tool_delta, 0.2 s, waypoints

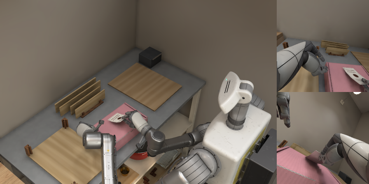R -28 1370 1302, -56 54 62, -35 -84 41, 0, tips 17 42 133, 18 54 135, 7 49 68, -11 46 61. L -182 1338 1202, 35 68 64, 88 -1 -47, 10, tips 16 -32 134, 17 -70 136, 7 -47 80, -11 -43 71. Base. Camera 1501, 2 67 74, 100 -4 0

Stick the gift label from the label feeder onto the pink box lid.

R500484505500500500500t500510496i502489495m500500500r500499500 L524509547494495499501t500500500i500500500m500500500r500500500
